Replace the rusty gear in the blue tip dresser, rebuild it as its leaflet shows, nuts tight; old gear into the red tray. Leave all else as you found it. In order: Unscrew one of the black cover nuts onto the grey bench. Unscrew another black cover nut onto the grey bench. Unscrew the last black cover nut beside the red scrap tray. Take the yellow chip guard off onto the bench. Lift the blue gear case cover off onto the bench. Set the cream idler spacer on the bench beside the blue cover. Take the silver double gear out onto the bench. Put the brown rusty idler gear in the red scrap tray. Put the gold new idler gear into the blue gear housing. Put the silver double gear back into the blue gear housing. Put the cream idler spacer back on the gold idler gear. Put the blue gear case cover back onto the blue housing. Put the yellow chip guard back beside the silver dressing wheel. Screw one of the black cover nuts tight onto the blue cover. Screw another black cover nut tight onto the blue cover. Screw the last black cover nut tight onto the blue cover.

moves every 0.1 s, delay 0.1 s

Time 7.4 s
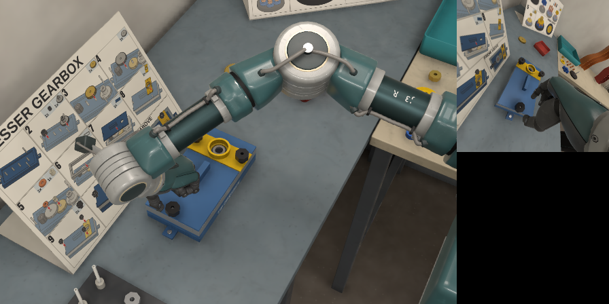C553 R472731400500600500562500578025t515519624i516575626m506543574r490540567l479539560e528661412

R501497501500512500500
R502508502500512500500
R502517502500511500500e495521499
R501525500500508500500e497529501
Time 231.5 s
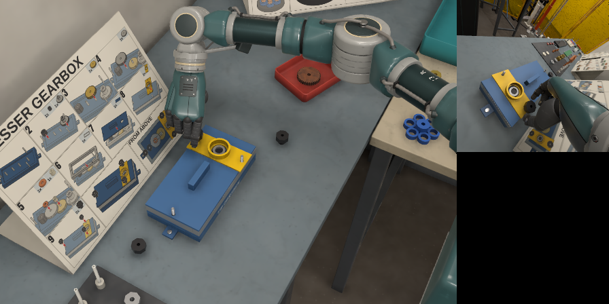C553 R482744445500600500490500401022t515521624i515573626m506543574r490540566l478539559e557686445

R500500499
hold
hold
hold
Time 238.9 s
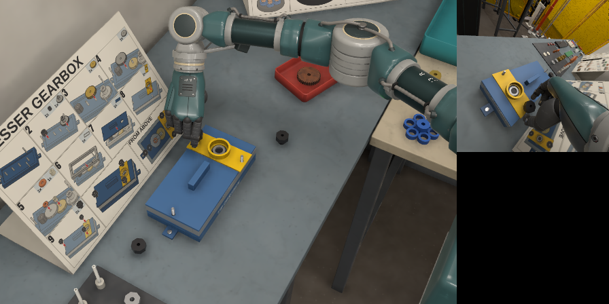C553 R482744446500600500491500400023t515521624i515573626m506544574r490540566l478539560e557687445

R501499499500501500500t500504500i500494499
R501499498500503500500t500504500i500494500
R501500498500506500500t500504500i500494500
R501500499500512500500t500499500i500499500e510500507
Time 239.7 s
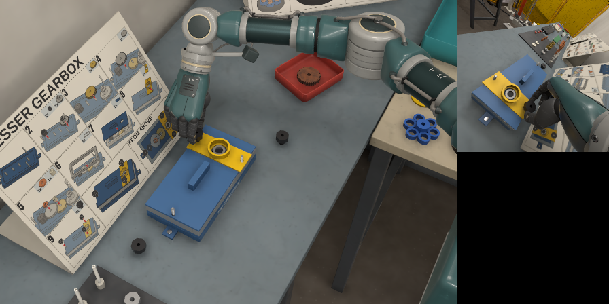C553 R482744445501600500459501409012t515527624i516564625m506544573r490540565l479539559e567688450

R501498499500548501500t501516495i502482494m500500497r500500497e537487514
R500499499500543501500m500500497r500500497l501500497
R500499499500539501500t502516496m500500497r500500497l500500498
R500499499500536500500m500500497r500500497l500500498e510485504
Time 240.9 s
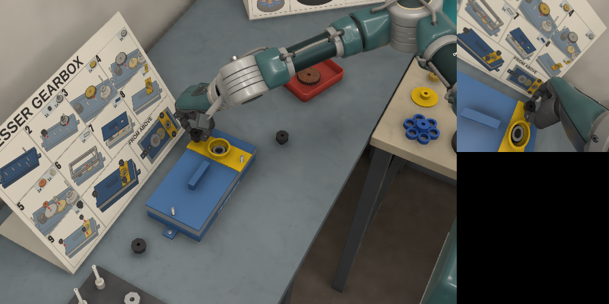C553 R482744446501600499422501563012t515527624i515564625m507545563r490541557l478541552e579678456

R500499498501557500500t501517495i503484495m500500499r500502499
R500499498500557500500e454507476
R501499498500558499500
R501500497500558499500e456506470
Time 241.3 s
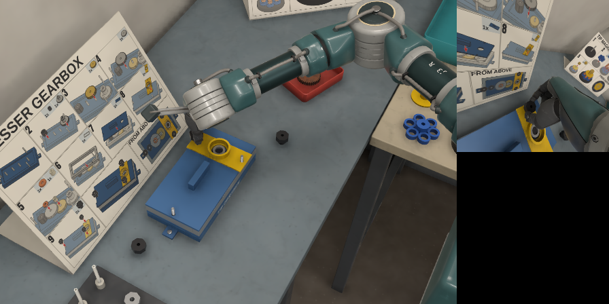C553 R482744446499600499494501600012t513527624i516563625m507545563r490543556l478541551e562681449

R501500497499557499500e460493470
R501500497499557499500e459483467
R500499497499543499500e470487473
R500499497500520500500
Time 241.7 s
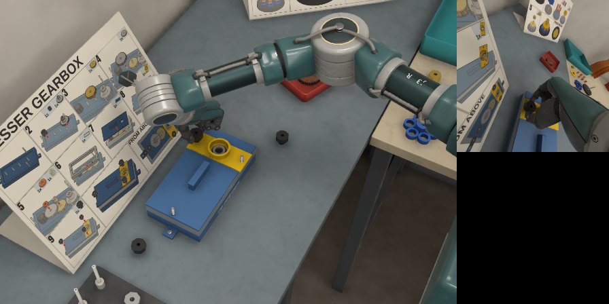C553 R483744446500600500571500570012t514528624i516564625m507545562r490543556l478541551e545678436

hold
Rt504516495
Rt504516496
R500500498500499500500t501507498i500492498
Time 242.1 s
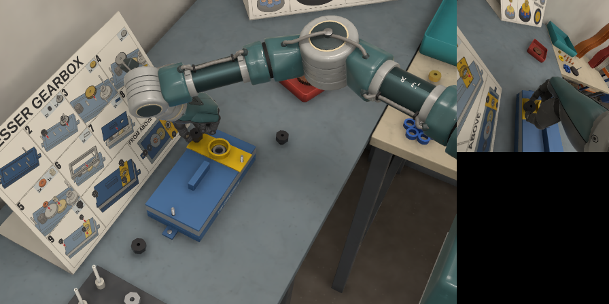C553 R482744446500600500582500557012t514528624i516564626m507545562r490543556l478541551e542677433

R500499498500497500500t499500500i500499500
R500499498500491500500t499499500i500501500
R500500498500483500500t499498500i501501500
R500500499500470501500t499497500i500501500
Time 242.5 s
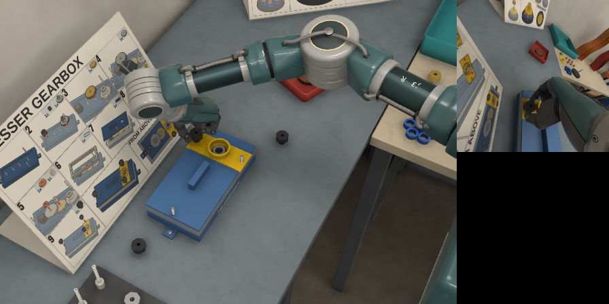C553 R482744446500600500579500562014t514527624i516566626m507545562r490543556l478541551e542677434

R500499500500454501500t500496500i501502500
R500498500500444501500t500495500i500506499m500499505r500499502l500499503e532483526
R501499499500442500500t501496500i500506499m500499506r500498506
R501499499500442500500i499504499m500500506r500498504l501498506e539486525
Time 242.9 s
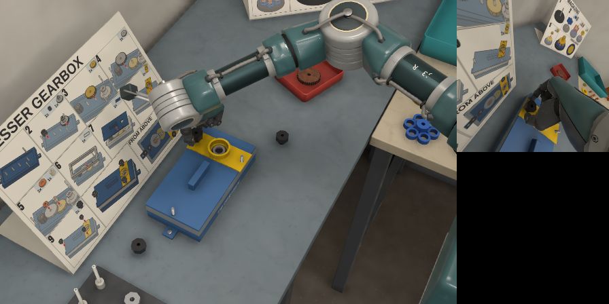C553 R482744446500600500528501596019t514523624i516570626m507545563r490543556l478541552e552672443

R500499499500442500500i499500500m499500506r500497504
R500499499500441501500m499500505r500498504l500500503
R500499499500441501500m500499504l500500502e545498519
R500499500500447501500m500500502l500500502
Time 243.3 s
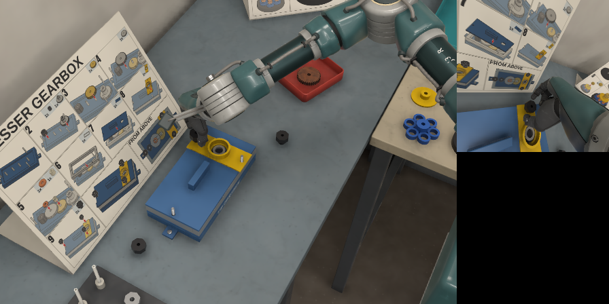C553 R482744445501600499445501583023t515521624i515573625m506544572r490539562l479539557e570668453

R500499500500456501500r500500502e524491507
R500500499500462500500m500500501r500501501
R499498499499465500500r500501501
R500499500499468501500r500501501
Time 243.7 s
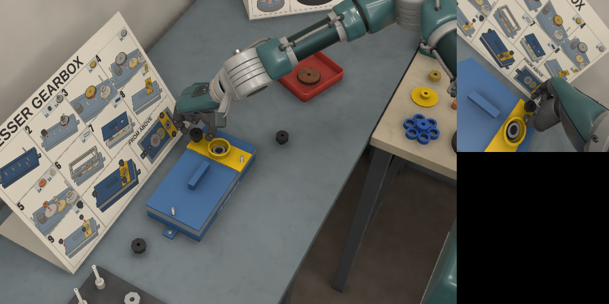C553 R483744445501600500404501529023t515521624i515573625m506544574r490539565l478539559e581665457

R500499501499470501500
R500499499500471501500e502521502
R500499498500469500500
R501499499500465500500
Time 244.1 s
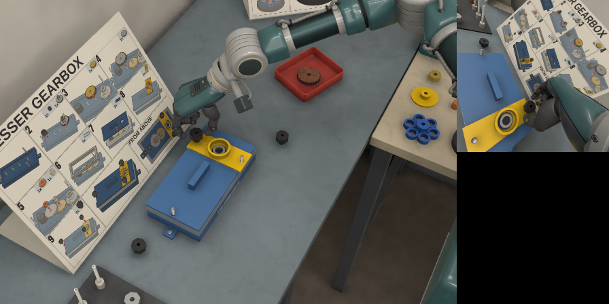C553 R482744445500600500401500484022t515521624i515573625m506543574r490540566l478539559e583669457

R501498499500462501500e490547495
R501500499500458501500e480550490
R503503500500450500500
R501501498500443500500
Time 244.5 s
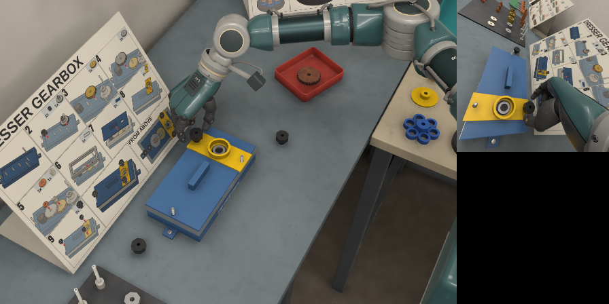C553 R482743446500600501424501435022t515521624i515573625m506543574r490540566l478539559e579684456

R500499497500441500500
R500498496500449500500e439493465
R501498497500472499500e463492476
R502497499501491499500
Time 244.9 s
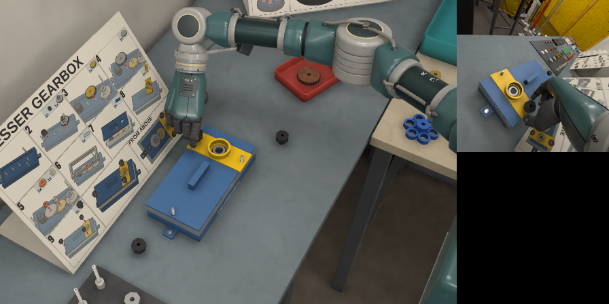C553 R482744445499600499494499400022t515521624i515573625m506543574r490540566l478539559e556687444

hold
hold
hold
Rt500501500i500499500
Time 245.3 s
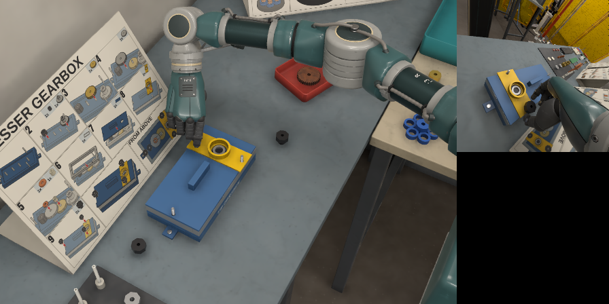C553 R483744446500600499502499400022t515521624i515573625m506543574r490540566l478539559e553686442

R500499499501501500500t500504500i500495500
hold
Rt500504500i500495500
R501499498500503500500t500503500i500495500
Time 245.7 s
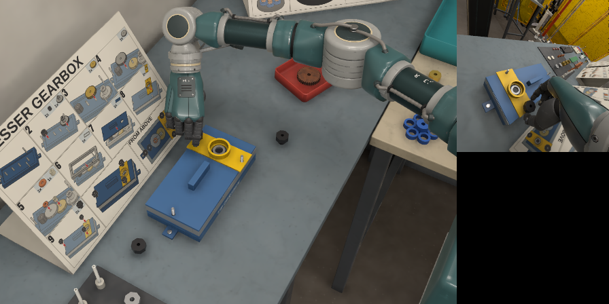C553 R482744446500600500501500400018t515524624i515570625m506543574r490540566l478539559e553686442

R501499498500506500500t500503500i500495500
R501500499500511500500t500503500i500495500
R501500499501519500500t500499500i500499500
R501500499501536500500t501505499i501493498m500500499r500500499
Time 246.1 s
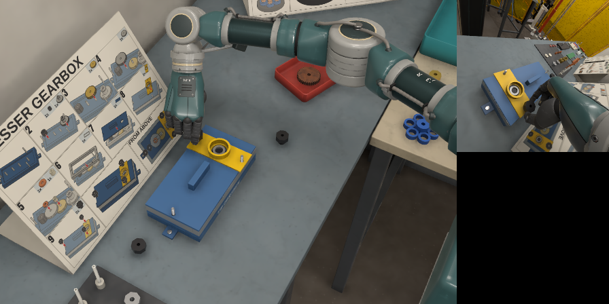C553 R482744446500600500492500400013t515526624i515565626m506543574r490540566l478539559e556686444

R501499499501550500500t502512497i502487496m500500497r500500497l501500497e552500527
R501498500500553500500t502517495i502483494
R501498499500550501500t502516496m500500497r500500497e542488517
R501499499500546501500i502482494m500500497r500500497l501500498
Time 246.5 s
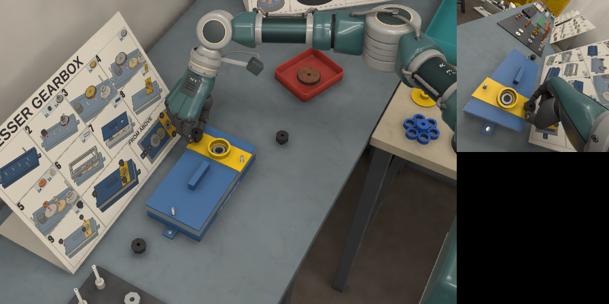C553 R482744446501600501435502424011t514528624i515565625m506543572r490540563l479539557e575686454

R501498499500540501500m500500497l501500498
R501498499500537501500m500500497r500500497l500500498e513485505
R500499499500536501500m500500497r500500497l500500498
R500499499500535500500e500484501
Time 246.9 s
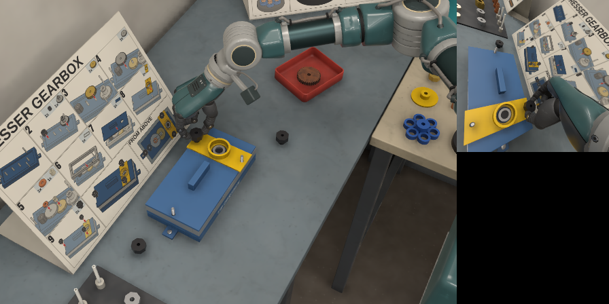C553 R482744446501600500403501475011t514528624i515565625m507544568r490540560l479539555e585680458

R501499498500534500500m500500497r500501498l500501498
R500499499501534500500
R500499499501538500500
R500499498500544500500m500501498r499501499l500501499
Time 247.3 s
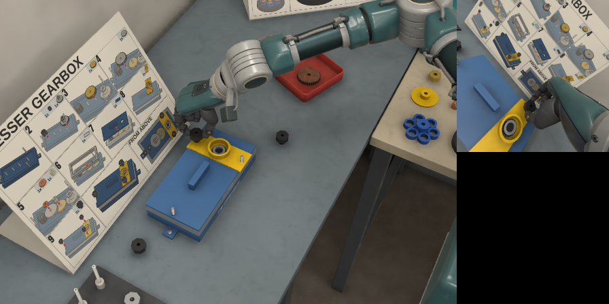C553 R482744446501600499403501525011t514528624i515564625m507544565r490541558l479540552e585676458

R500499498500549500500e470504491
R500499498500554500500
R500499498501558500500t503516496r500501499l500501499e456506482
R500499498500560499500
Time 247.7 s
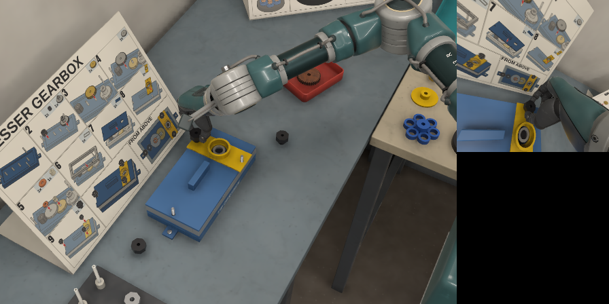C553 R482744446500600499442501582012t514527624i515564625m507545563r490541557l478541552e574678455

R500499498500560499500e451507473
R500499498500559499500
R500500497500559498500e456504468
R500500496499559498500e457491466
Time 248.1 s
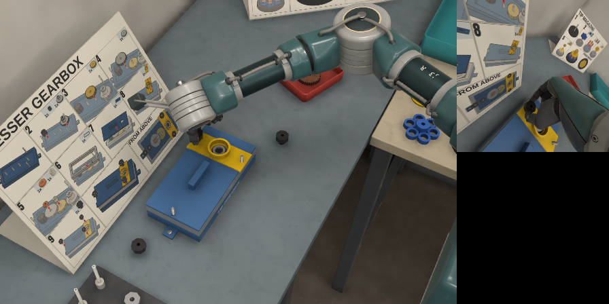C553 R482744446499600499526501597012t513527624i515564625m507545563r490542556l478542551e555681444

R500499496500552499500e465482469
R499499497500530500500e478488480
R499499498500510500500
R500499498499502500500
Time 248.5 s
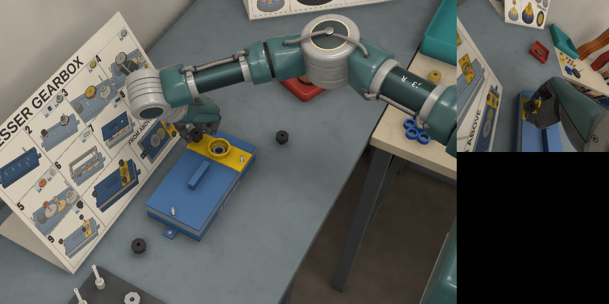C553 R482744446500600501581500558011t514528624i515565625m507545563r490542556l478542551e542677434

hold
Rt502510497i502488497r500501500
R500499498499498500500t500502499i500497499r500501500
R500499498499494500500t500499500i500501500r500499500
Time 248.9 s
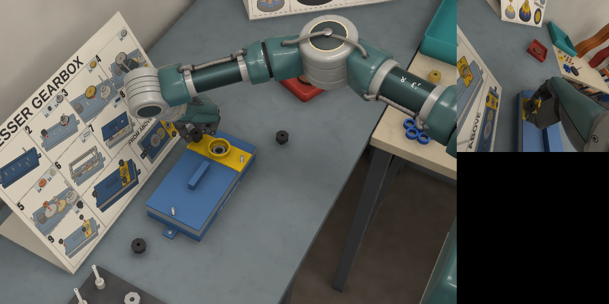C553 R482744446500600500582500557012t514528624i515565625m507545563r490542556l478542551e541676433

R500499498500486500500t500498500i500501500r500499500
R500499498500475500500t500498500i500501500
R500499499500460501500t500497500i500502500
R500499500500448501500t500494500i500506499m500499503r500499502l500499501
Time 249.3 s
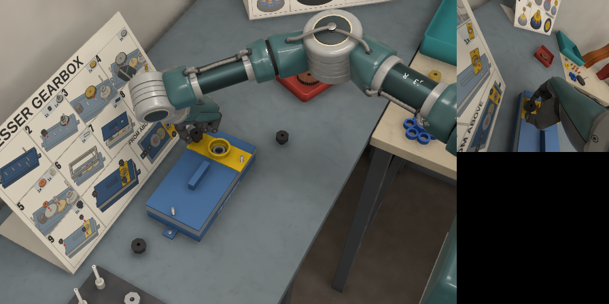C553 R482744446500600500569500573015t514526624i515568626m507545563r490542556l478542551e544675436

R501499499500442500500t501495500i501506499m500499506r500497503l501497503e534482526
R500499499501441500500i500504500r500499506l500499504
R500499498500441501500i500501500m500500506l500500505
R500499499500441500500m500500506r500500503l501499504e544494523
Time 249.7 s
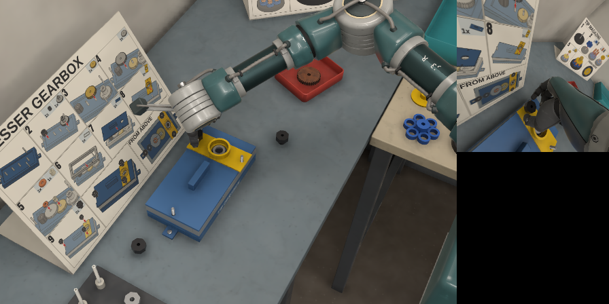C553 R482744446500600500494500600023t514521624i515574625m507543568r490539560l478540554e558668447

R501499499500441500500i500499500r500500502l501499504
R500499499500444501500r500500502l501499503e539497515
R500500499500453501500r500500502l500500502e528494509
R500499499499461501500r500500502e516491504
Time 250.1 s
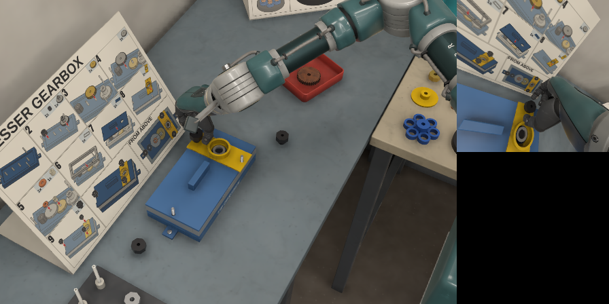C553 R482744445501600500420501560023t515520624i515573625m507543574r490540564l479539559e576666455

R500499499499464500500r500500502
R500499500499467500500
R500499500499470501500
R500499500500471501500
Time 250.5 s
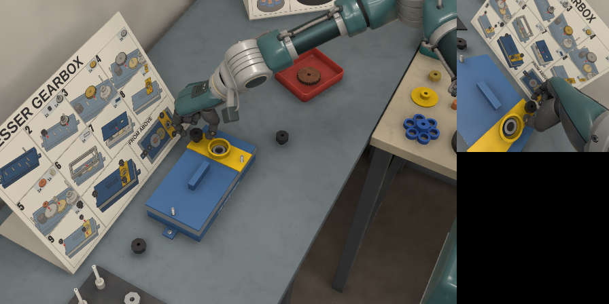C553 R482744445501600500400501509023t515520624i515573625m507543574r490540566l479539560e582664457

R500499499500471501500e503530503
R500499498500467500500
R502500499500463500500e493545497
R501498498500460501500e485548492
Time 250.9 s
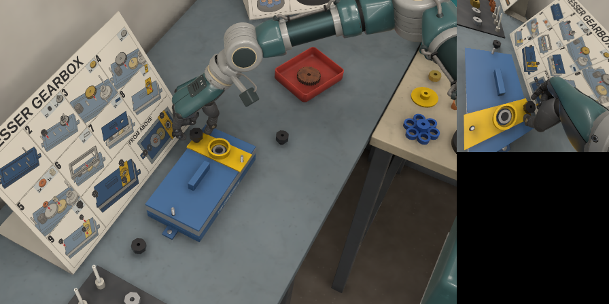C553 R482744446501600500406501466023t515520624i515573625m507543574r490540566l479539560e583673457

R502501499500454500500
R501500499500446500500
R499500497500441500500
R500499497500442500500
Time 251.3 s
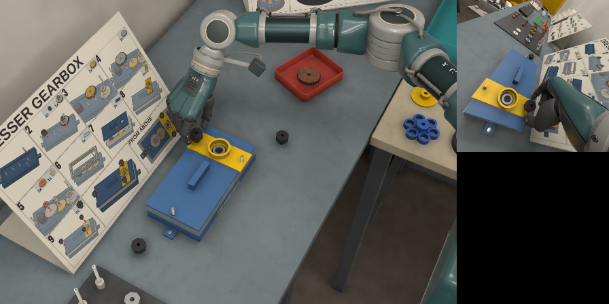C553 R483744446500600500448500415023t515520624i515573625m507543574r490540566l479539560e571687452

R500497497500460500500
R501497498501483500500
hold
hold
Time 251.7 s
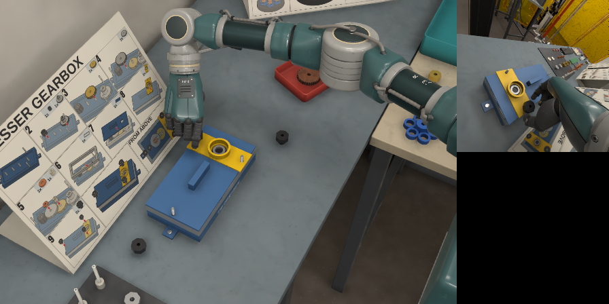C553 R482744445500600499503499400023t515520624i515573625m507543574r490540566l479539560e552686442

hold
R500499497
Rt500503500i500496500
Rt500504500
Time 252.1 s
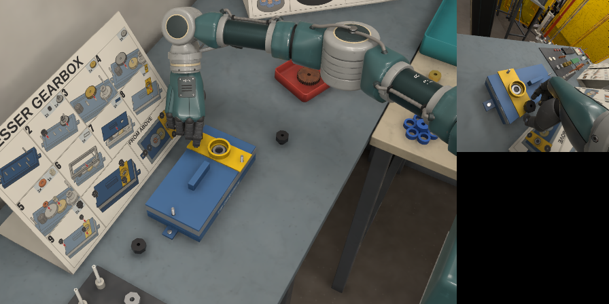C553 R482744446500600500503500400023t515520624i515573625m507543574r490540566l479539560e552686442

Ri500495500
R501500499500501500500t500503500i500495500
R501500498500502500500t500503500i500495500
R501499498500503500500i500495500
